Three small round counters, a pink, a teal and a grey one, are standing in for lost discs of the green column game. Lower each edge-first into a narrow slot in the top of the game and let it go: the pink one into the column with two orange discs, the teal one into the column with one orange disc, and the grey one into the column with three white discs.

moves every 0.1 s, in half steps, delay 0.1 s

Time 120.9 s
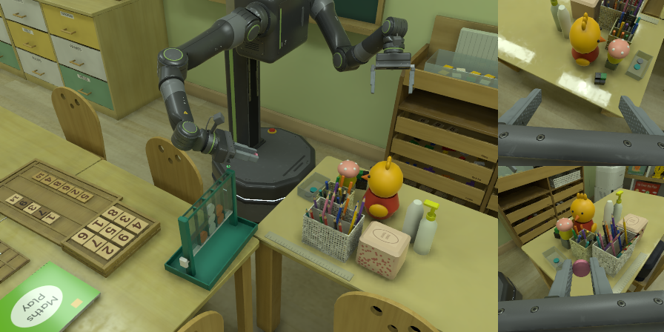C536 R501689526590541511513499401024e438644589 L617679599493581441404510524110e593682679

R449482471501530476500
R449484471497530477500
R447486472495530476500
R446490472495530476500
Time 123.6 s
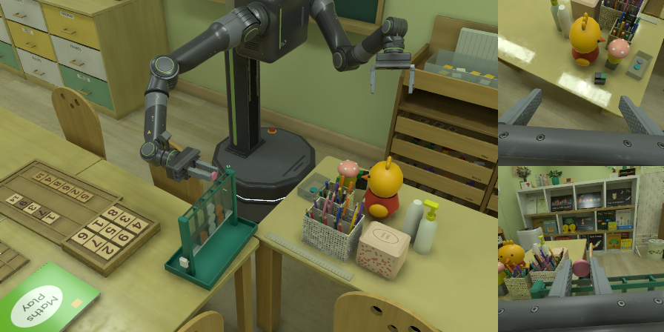C536 R473692509587500450450500413024e428656600 L617679599493581441404510524110e593682679

R502514504
R500512504
R502510504
hold
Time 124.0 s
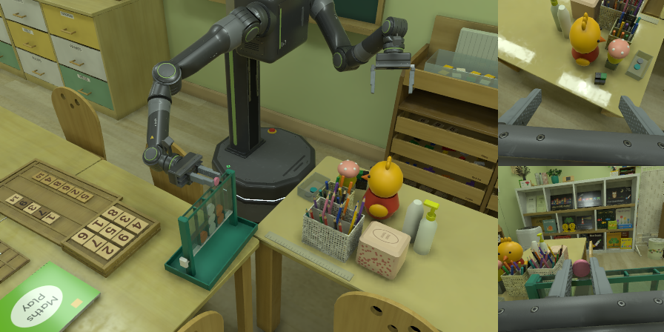C536 R474696508587500450450500413024e430661600 L617679599493581441404510524110e593682679

R499498503
hold
hold
R502496504499500498516
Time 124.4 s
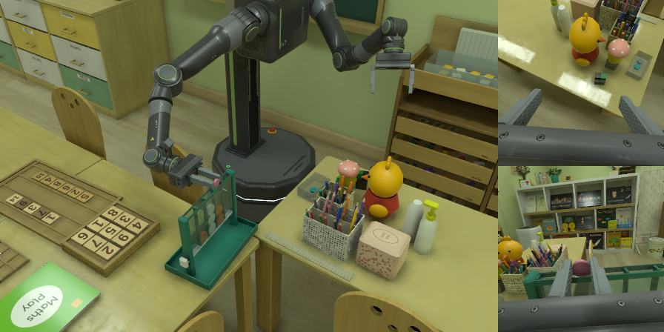C536 R474697508587500450450500413024e431662600 L617679599493581441404510524110e593682679

hold
hold
hold
hold
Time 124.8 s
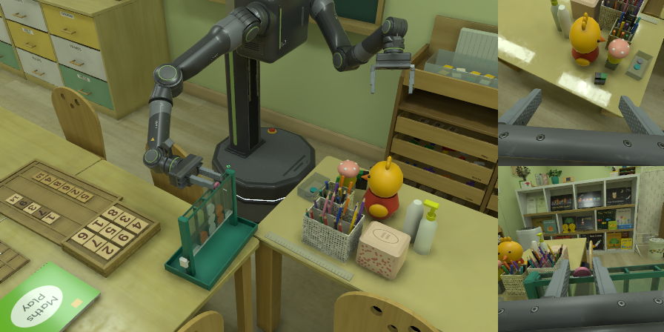C536 R474697508587499450450500413038e431662600 L617679599493581441404510524110e593682679

hold
R498496505
R494492507
R493486509
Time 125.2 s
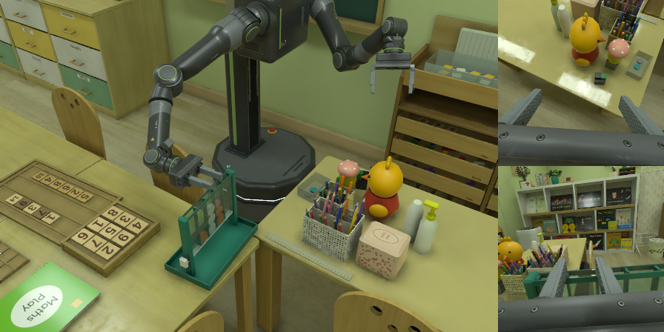C536 R474697508587499450450500413040e431662600 L617679599493581441404510524110e593682679

R492476512500496504500
R492468512501490508500
R507468512503484514500
R522472513506478521500
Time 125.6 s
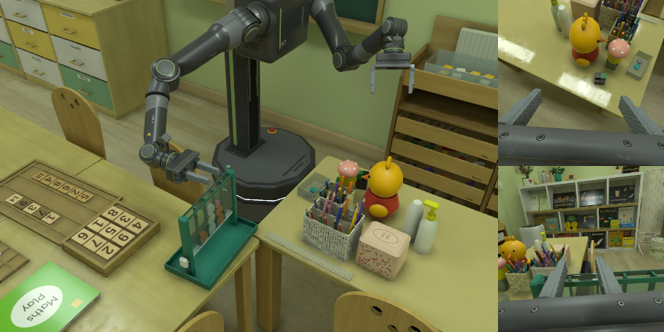C536 R472693509588502453453499412040e429656600 L617679599493581441404510524110e593682679

R532480515508474525500
R536486520508474525500
R538492525508474525500
R539496527508472525500
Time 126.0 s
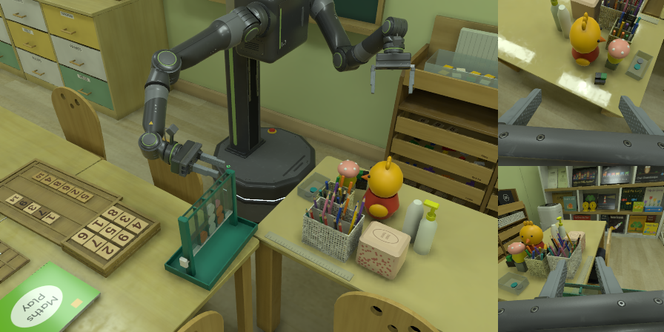C536 R479689512593520471470498405040e431647595 L617679599493581441404510524110e593682679

R541500531508472525500
R541502533506474526500
R542504535503474524500
R543508537503474524500
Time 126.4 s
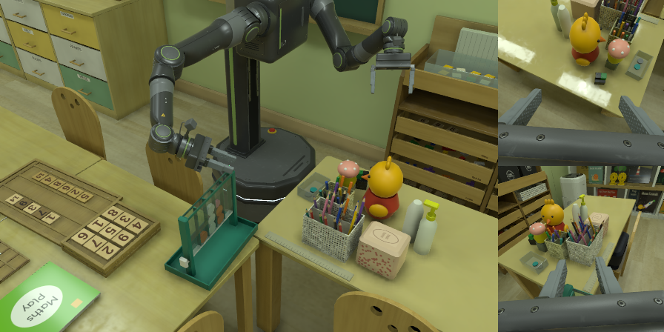C536 R488690518591540492491500400040e435642591 L617679599493581441404510524110e593682679

R545510538502472525500
R546512540500472526500
R549516541496472523500
R550518542494470522485
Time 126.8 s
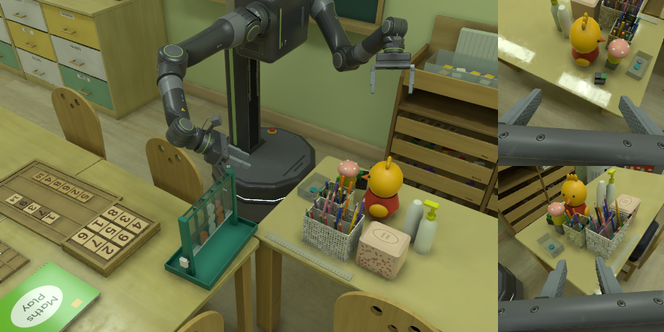C536 R498693525582557511512502401040e438641589 L617679599493581441404510524110e593682679

R550520544491470521500
R550522544489470520500
R552524544489470520500
R552526544488472518500
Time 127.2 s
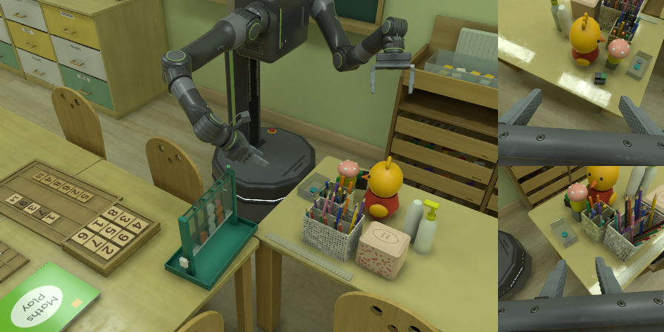C536 R509698534567570524534499406039e442645586 L617679599493581441404510524110e593682679

R552530544485472517500
R552532544483470516500
R554534543480470515500
R554536543480472515500
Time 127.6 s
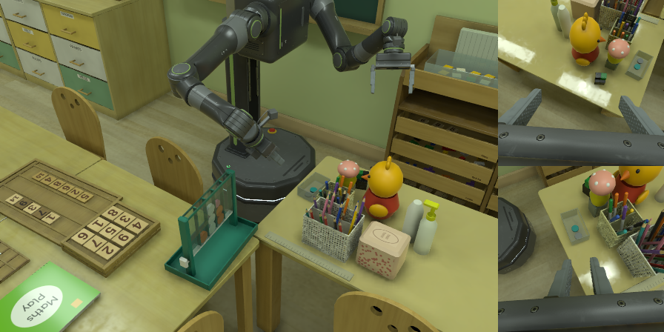C536 R522705543551581529555495417025e447656584 L617679599493581441404510524110e593682679

R556538542480474515500
R559542543478476515500
R562550546477478518500
R565556549475480519500
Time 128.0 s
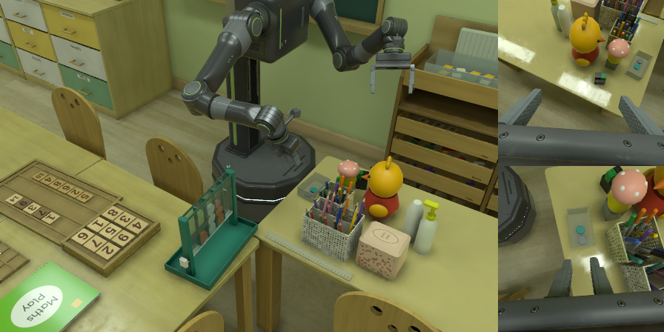C536 R535714552536590524572490431025e458672584 L617679599493581441404510524110e593682679

R565562549475488519500
R562564546478496520500
R554570543483502522500
R544570538484508524500
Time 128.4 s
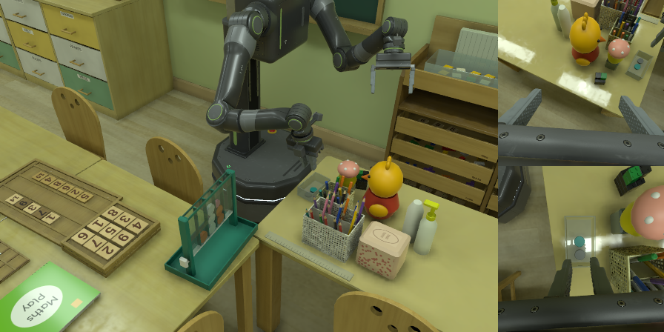C536 R549728563520597511579490440025e477695592 L617679599493581441404510524110e593682679

R527560528487510522500
R511546517493510520500
R503528507494508513500
R500512504496504506500
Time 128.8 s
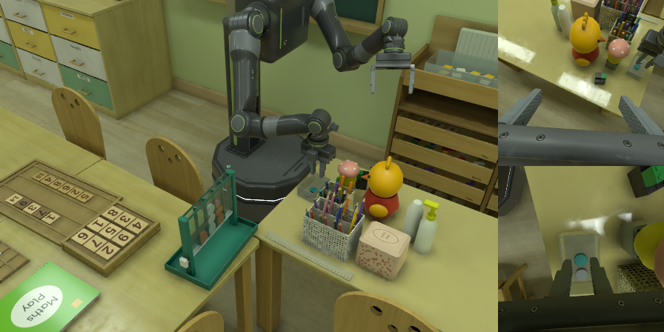C536 R556742569504600502576498436025e494709604 L617679599493581441404510524110e593682679

R499504503
hold
hold
hold
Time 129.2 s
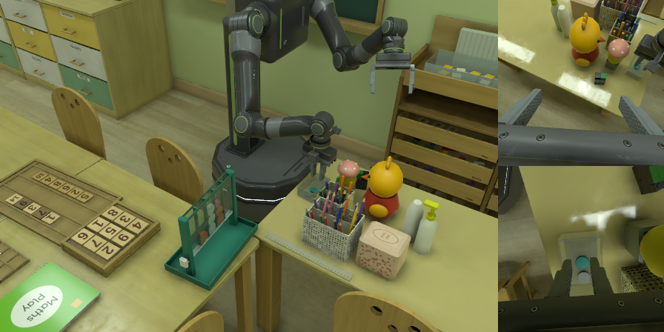C536 R556744569501600500575499434025e496710606 L617679599493581441404510524110e593682679

hold
hold
R497498499
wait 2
R501498502
hold
R501500502
R501508502
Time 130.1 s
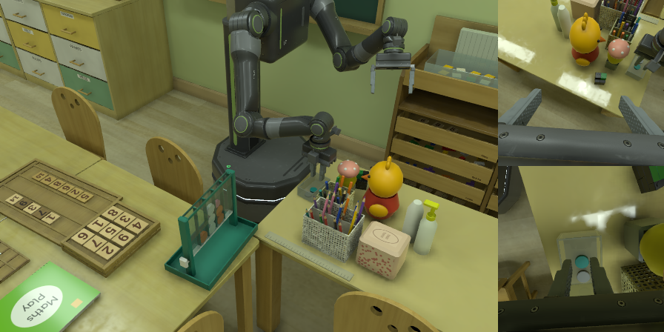C536 R556744569501600500575499434025e496710606 L617679599493581441404510524110e593682679

R499518503
R499524503499500503500
R500526500
R500522500500502500500
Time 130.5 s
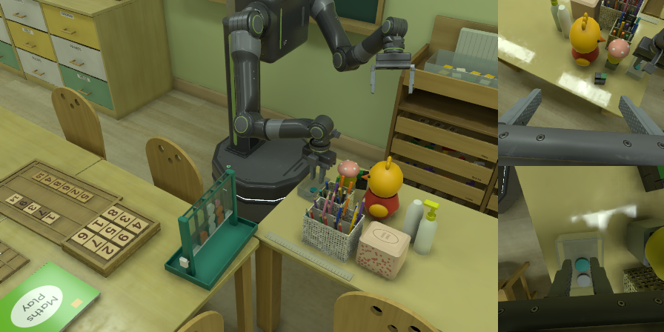C536 R556748569500600500575500434025e496711607 L617679599493581441404510524110e593682679

R499518503
R499516503
R499516503
R499514503
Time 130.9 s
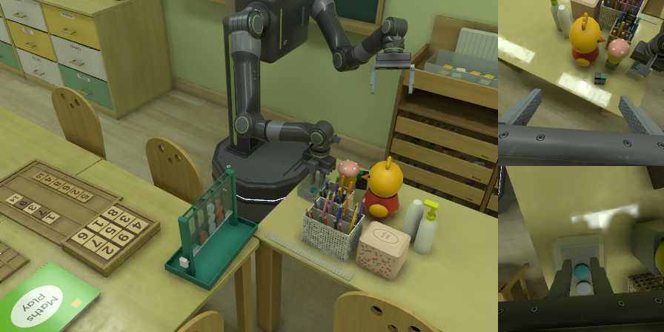C536 R556753569500600500575500434025e496712609 L617679599493581441404510524110e593682679

R499512503500500500503
R498506501
R497500499
R496496495
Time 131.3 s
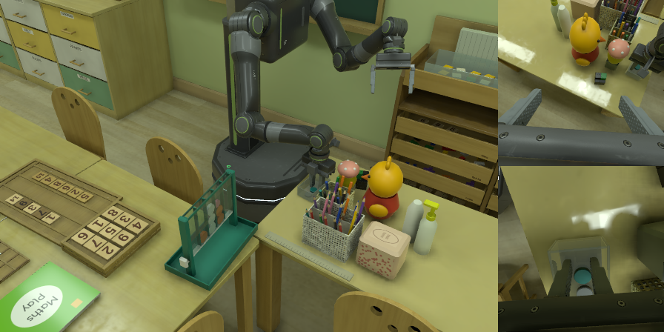C536 R555756569500600500575500434025e496713610 L617679599493581441404510524110e593682679

R493496492
R493498492
R493498494
R494498496
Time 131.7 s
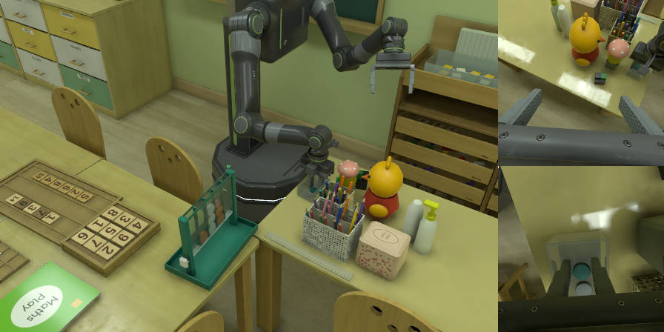C536 R554756567500600500575500434028e495712609 L617679599493581441404510524110e593682679

hold
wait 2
R501498502500500500472
hold
hold
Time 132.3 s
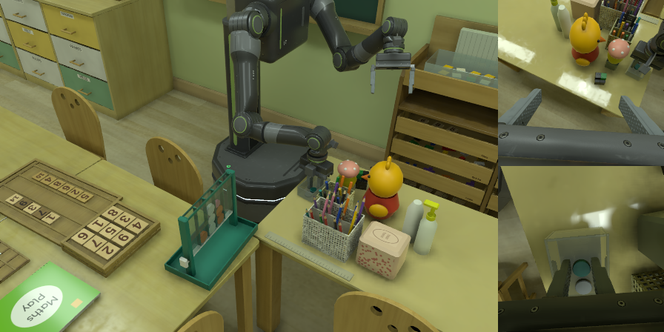C536 R554756566500600500575500433028e495712608 L617679599493581441404510524110e593682679

hold
hold
hold
R499494503
R499488503
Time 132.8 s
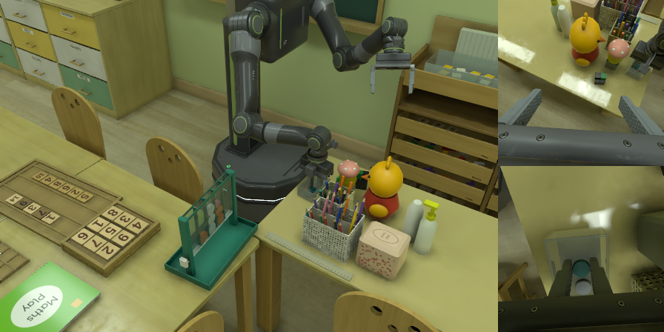C536 R554756566500600500575500434024e495712608 L617679599493581441404510524110e593682679

R499474503
R501458502
R499444498501498497500
R497434493507494491500
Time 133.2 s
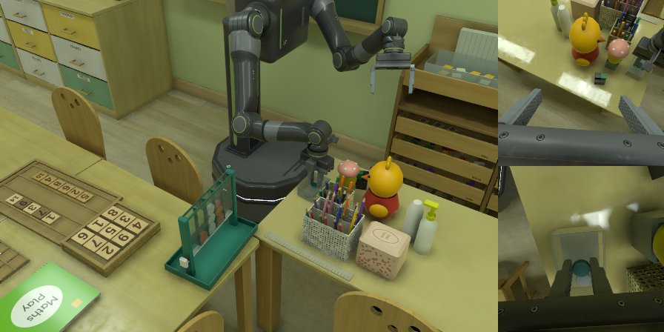C536 R554749566500600500575500434024e494711607 L617679599493581441404510524110e593682679

R488428481514494486500
R469426465520496481500
R454426456524500479500
R446430451526508479500
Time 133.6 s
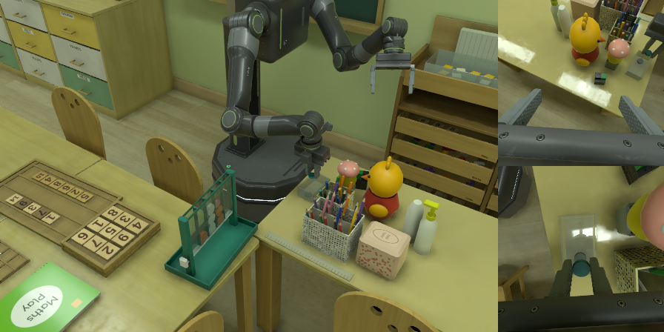C536 R549733560512599512577499436024e486700595 L617679599493581441404510524110e593682679

R444432452524514479500
R444436453522518480500
R445444455522522480500
R449450458520526481500
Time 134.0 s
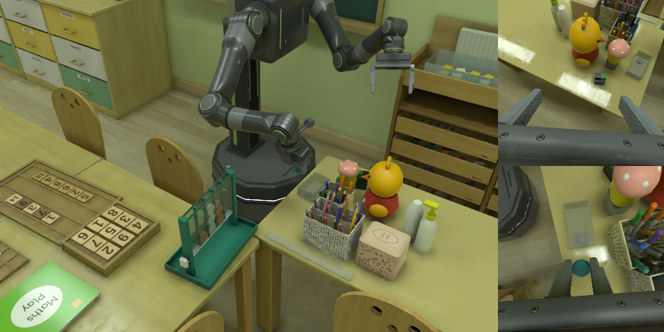C536 R537719549529592527569500428024e469681584 L617679599493581441404510524110e593682679

R451452459517526482500
R452452461517526482500
R452454461514528481500
R454458460512528482500
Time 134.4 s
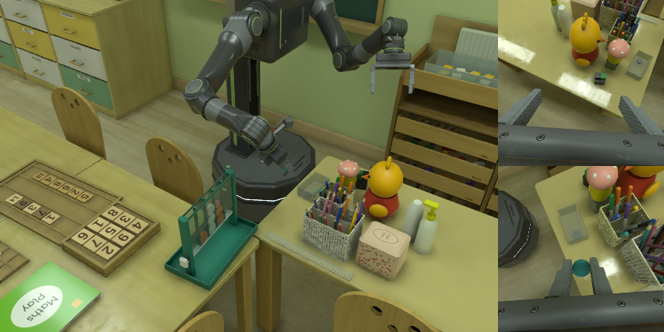C536 R526709539547582531553502415024e458667582 L617679599493581441404510524110e593682679

R454458460512528482500
R452458461511530480500
R452456461510530481500
R451456459508530482500
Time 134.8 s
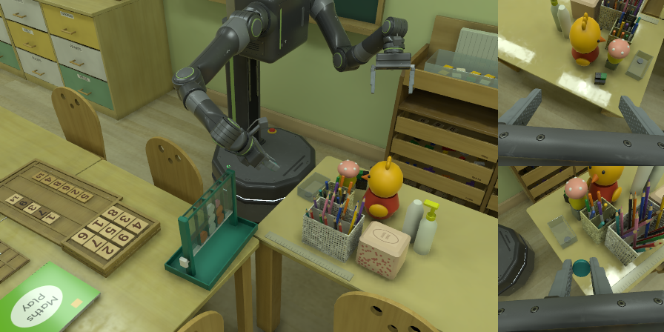C536 R515700529565572526533504406024e450657582 L617679599493581441404510524110e593682679

R449458460505530481500
R449458460504530479500
R449456458504530479500
R447456459502530478500
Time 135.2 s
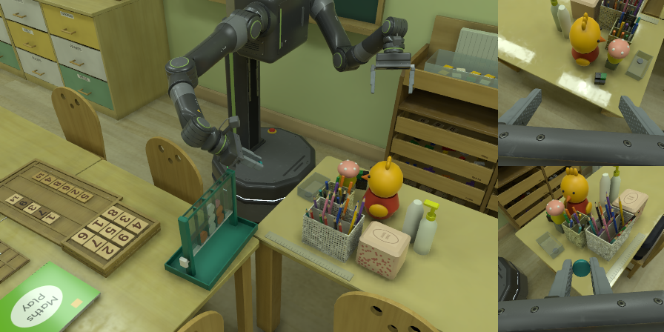C536 R504691519579560512511505401024e445649584 L617679599493581441404510524110e593682679

R447458461500528478500
R446458462498528479500
R446456462495528478500
R446456462493528477500
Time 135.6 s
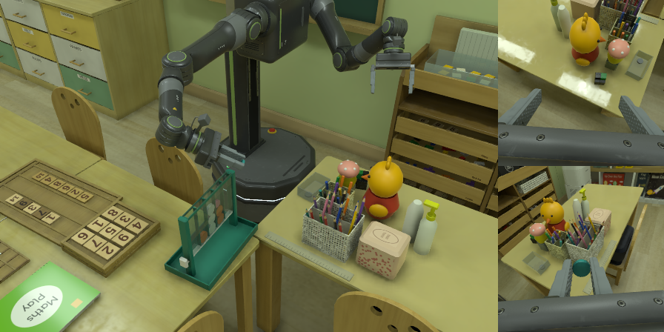C536 R492682509589546493490505401024e442645586 L617679599493581441404510524110e593682679

R446458463493528477500
R447458465490528476500
R448458467488528477500
R447458470488526477500
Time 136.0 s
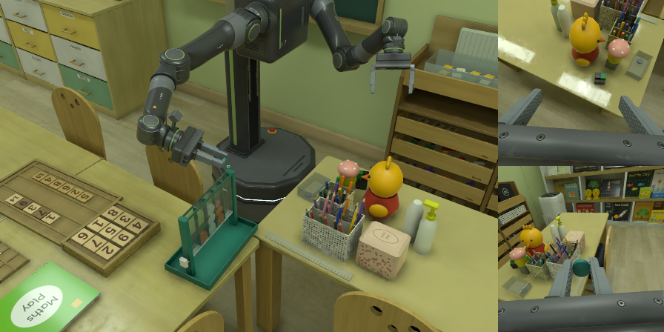C536 R480673500592528471469503405024e440644587 L617679599493581441404510524110e593682679

R446458472488524477500
R445460477487524477500
R448462482488522481500
R452466489490518485500
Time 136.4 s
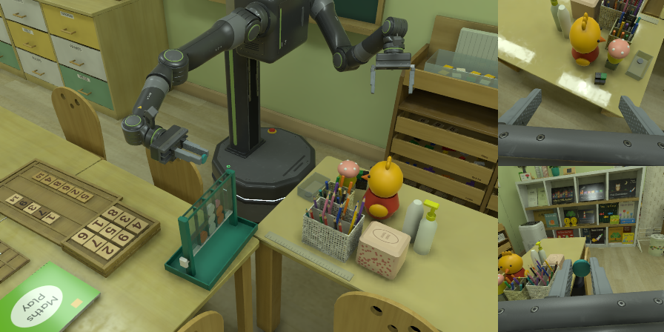C536 R467665493588509453452501412024e438645589 L617679599493581441404510524110e593682679

R466474496491512489500
R480482504493506494500
R490490508497504497500
hold
